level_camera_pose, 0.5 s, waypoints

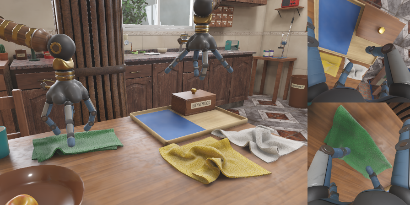R -293 320 698, 0 100 0, 94 0 34, 76, tips 0 -48 179, 144 0 160, 0 48 179, -142 0 161. L 205 171 954, 0 100 0, -8 0 100, 63, tips 0 42 179, 147 0 157, 0 -41 179, -145 0 158. Base. Camera 389, 0 30 95, 100 0 0
R427580424500600500594500534076t500500500i500500500m500500500r500500500 L551543488500600500492500600063t500500500i500500500m500500500r500500500 B500500500

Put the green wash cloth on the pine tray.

R429590427500600500594500534076i503500497r496500496 L551543488500600500492500600064r499500499
